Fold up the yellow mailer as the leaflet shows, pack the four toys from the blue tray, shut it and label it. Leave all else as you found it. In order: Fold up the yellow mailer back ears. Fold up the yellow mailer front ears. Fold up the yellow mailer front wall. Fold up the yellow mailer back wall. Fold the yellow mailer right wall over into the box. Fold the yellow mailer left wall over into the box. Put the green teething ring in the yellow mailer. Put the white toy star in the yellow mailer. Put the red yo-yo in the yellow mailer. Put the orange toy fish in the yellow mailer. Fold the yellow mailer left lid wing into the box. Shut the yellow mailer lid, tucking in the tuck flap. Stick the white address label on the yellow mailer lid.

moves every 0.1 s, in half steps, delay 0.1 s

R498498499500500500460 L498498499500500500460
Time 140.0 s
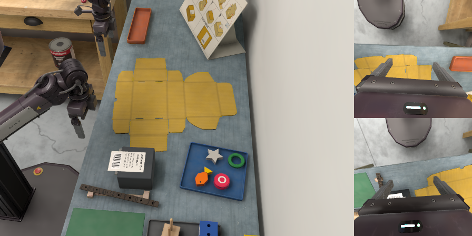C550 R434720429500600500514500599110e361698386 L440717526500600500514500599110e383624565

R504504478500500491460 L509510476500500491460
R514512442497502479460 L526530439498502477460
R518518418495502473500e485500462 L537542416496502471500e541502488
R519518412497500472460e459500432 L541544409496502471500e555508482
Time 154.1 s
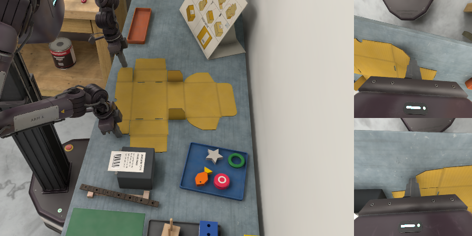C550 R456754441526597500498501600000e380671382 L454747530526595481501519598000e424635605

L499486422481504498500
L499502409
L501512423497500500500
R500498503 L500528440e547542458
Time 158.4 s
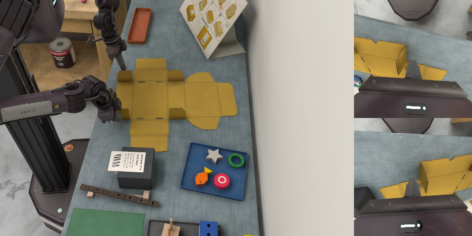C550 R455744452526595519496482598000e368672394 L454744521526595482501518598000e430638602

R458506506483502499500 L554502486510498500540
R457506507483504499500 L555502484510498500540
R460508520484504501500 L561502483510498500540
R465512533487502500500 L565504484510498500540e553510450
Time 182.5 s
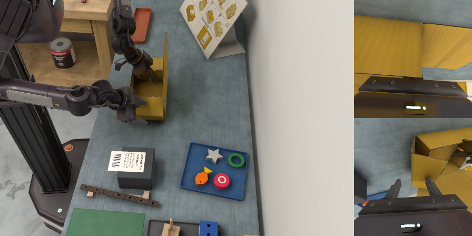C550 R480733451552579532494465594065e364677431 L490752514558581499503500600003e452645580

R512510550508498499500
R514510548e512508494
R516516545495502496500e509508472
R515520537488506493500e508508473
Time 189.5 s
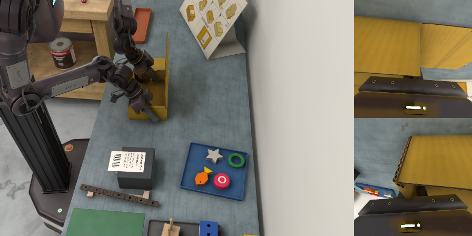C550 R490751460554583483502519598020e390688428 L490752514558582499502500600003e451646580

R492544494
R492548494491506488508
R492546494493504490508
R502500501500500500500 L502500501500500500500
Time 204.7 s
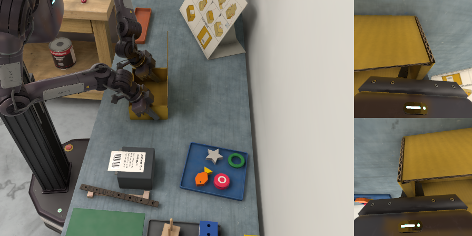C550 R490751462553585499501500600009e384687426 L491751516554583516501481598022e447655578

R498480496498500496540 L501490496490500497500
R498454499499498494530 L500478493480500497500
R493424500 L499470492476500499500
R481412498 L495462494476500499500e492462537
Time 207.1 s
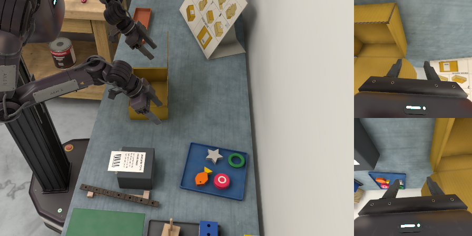C550 R493726444555584498503501600073e381685419 L486725526564576491514501599060e433631602

R567490423500504503500 L493476552497530488500e394474540
R580498438500504503500 L494478548499530492500e407474527
R589504452500502503500 L493480545499530494500e423466519
R598508461500502503500 L494480541500530497500
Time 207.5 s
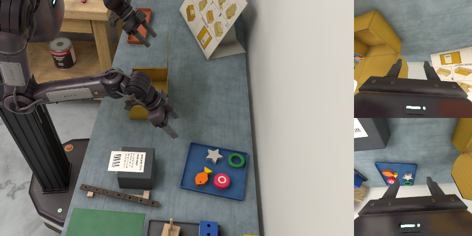C550 R511724426552585496506500600073e390688429 L484720540566570473538500593060e410625611

R597512468500504503500 L494486528500522500500
R597512471499504504500
R599512472499502504500
R599512472501502506500
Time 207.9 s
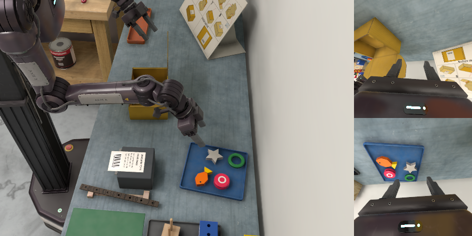C550 R533727420549587496508501600073e414689431 L483717545562570465550500587060e400620613

R595514474501502506500
R595518474499502504500
R587534475501502506500
R573554477501502506500
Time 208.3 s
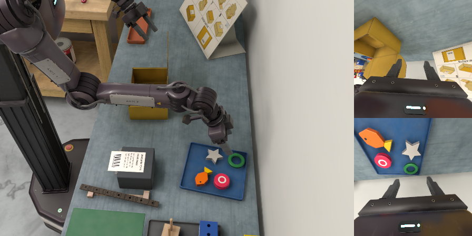C550 R552730415545589496509500600073e437683429 L484717544562570465549500587060e400620613

R545550484500502503500
R514528491
R496510495 L496498499
hold
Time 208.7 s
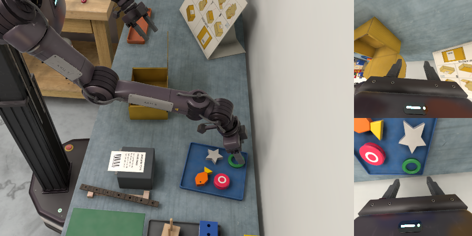C550 R563740413542591496510500600073e451674426 L484717544562570465549500587060e400620613

R497500498
hold
hold
hold
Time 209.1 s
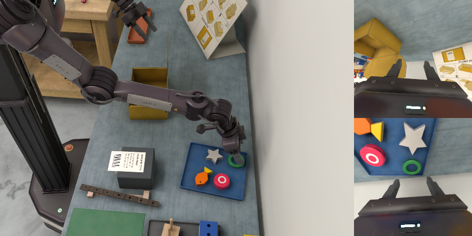C550 R563740412543590496510500599073e451675426 L483717545562570465549500587060e400620613

hold
R495496496 L497496498
hold
L500498497
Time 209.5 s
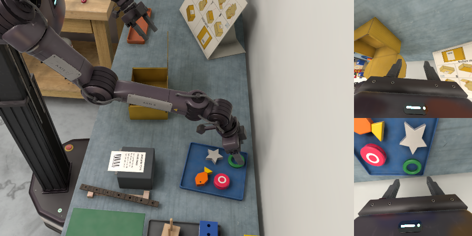C550 R563740412543590496510500599073e451675426 L483717545562570465549500587060e400620613

hold
hold
R498520496500496500500
R496540495499492502500
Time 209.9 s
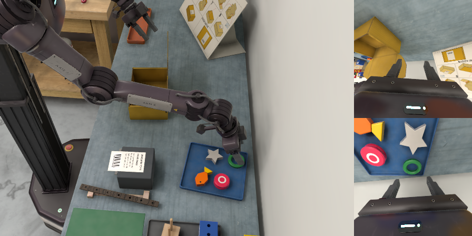C550 R563740412543590496510500599073e451675426 L484717544562570465549500587060e400620613

R495542496
R497532498
R496522499
R497510498
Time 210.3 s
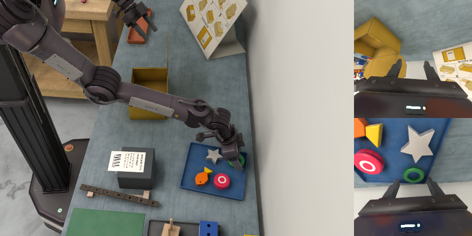C550 R563749412542591497507501600073e453673425 L484717544562570465549500587060e400620613

R497502488
R497500478
R496502479
R496504492
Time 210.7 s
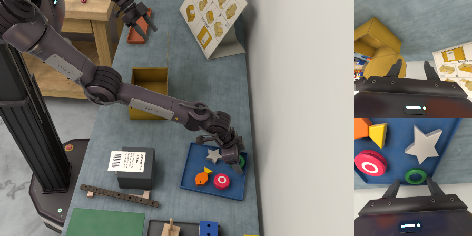C550 R563750409542591496507501600073e454672424 L484717544562570465549500587060e400620613

R496506499
R497506500
R497504500
hold
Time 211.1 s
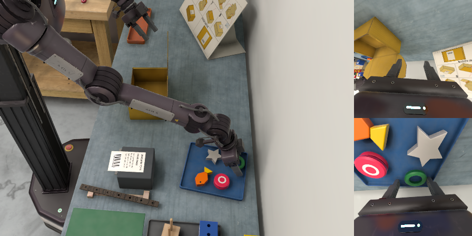C550 R562752408542591497507501600073e455672423 L484717544562570465549500587060e400620613

hold
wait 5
R496498499501500498475
hold
hold
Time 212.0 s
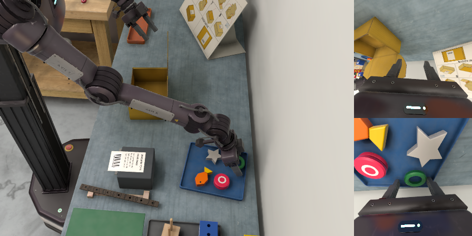C550 R562752409542591497507501600073e454672423 L484717544562570465549500587060e400620613

hold
hold
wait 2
R498498499500500500490
hold
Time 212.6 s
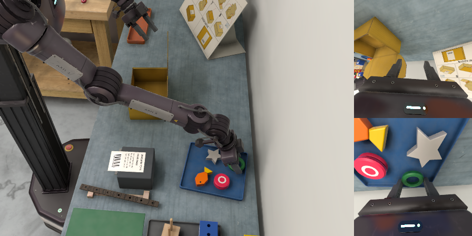C550 R562752409543590497507500600056e454672423 L484717544562570465549500587060e400620613

hold
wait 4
R493468500
R489436502
R470422510500498500500
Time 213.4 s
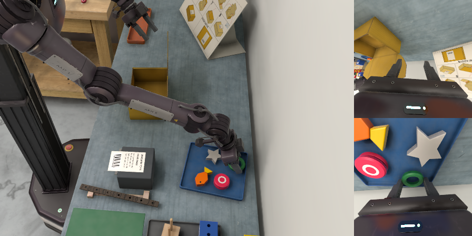C550 R562750409542590497507500600056e453673424 L484717544562570465549500587060e400620613

R448424518500496500500
R425444529500494500500
R412466533502494501500
R405482536502494501500
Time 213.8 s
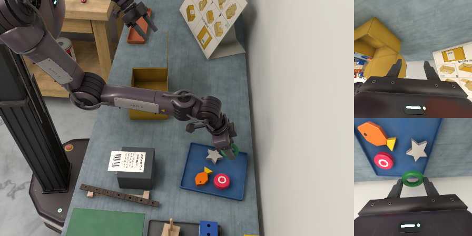C550 R554735412543590498505500600056e439682427 L484717544562570465549500587060e400620613

R403488534499492502500
R402492536499492502500
R403492534500492500500
R403492534502492501500
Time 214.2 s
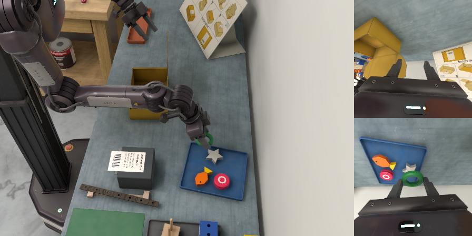C550 R534731420542591500499501600056e418689430 L484717544562570465549500587060e400620613

R402492536502492501500
R404492537500490500500
R406492541500490500500
R411490551500490500500
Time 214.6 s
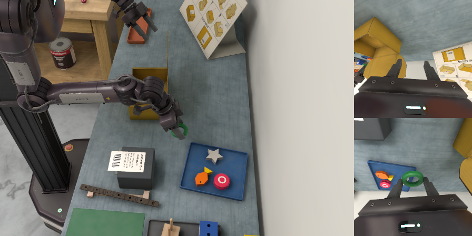C550 R510729429542591503492500600056e397689431 L484717544562570465549500587060e401620613

R423490562500490500500
R442492576502490501500
R459492590502488501500
R476492597500488500500
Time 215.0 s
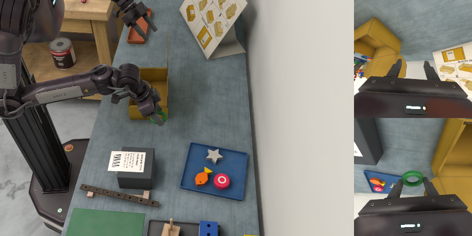C550 R494727441542591505486501599056e383686421 L483717544562570465549500587060e401620613

R486494600500488500500
R494494601502486501500
R495492602502486501500
R494492604500486500500 L496498499
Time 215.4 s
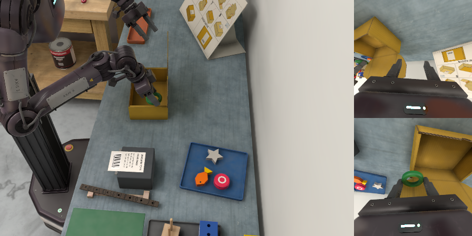C550 R490726462541591509477501597056e396687407 L484717544562570465549500587060e401620613

R497496603500486500500
R499506600503486500500
R504518596503486500500
R513544578e510506576
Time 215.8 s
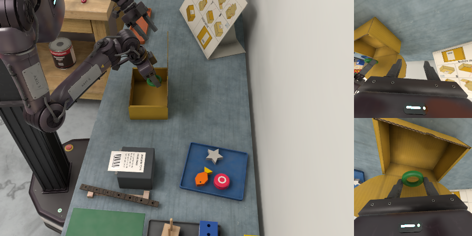C550 R490726488540591514466501594056e412688412 L483717545562570465549500587060e400620613

R519568555500496500500e494504571
R509582527e481504548
R502582504
R496568495
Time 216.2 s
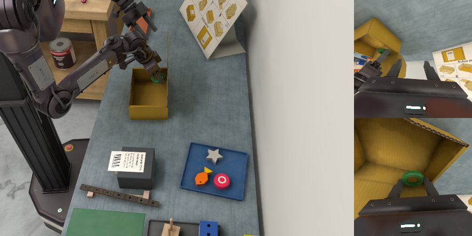C550 R493739501539591515462501592056e413689426 L483717545562570465549500587060e401620613

R496550495
R498532496
R500520497
R498510499
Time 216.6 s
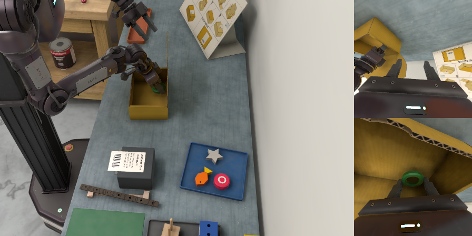C550 R493751501539591516462500592056e410689428 L483717544562570465549500587060e401620613

hold
hold
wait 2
R501500496
hold
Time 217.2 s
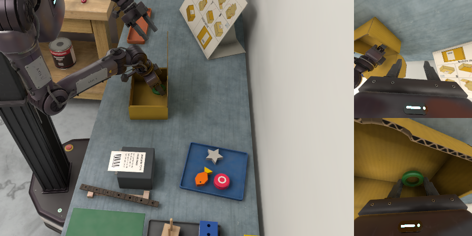C550 R493752501539591516462500592056e410689429 L483717544562570465549500587060e401620613

hold
hold
R500500497500500500515
hold
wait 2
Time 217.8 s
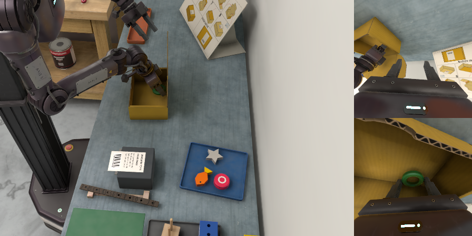C550 R493753501539591516462500592068e410689429 L483717545562570465549500587060e401620613

hold
hold
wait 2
Re511500488
R498498499e530498470
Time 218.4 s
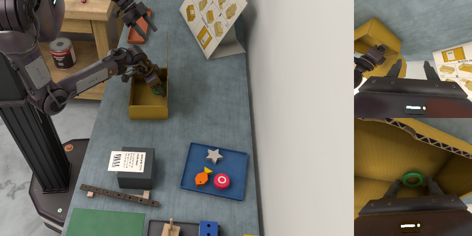C550 R493753501539591516462500592071e410689429 L483717544562570465549500587060e401620613

Re544494458
Re549492459
Re548490464
Re550486468
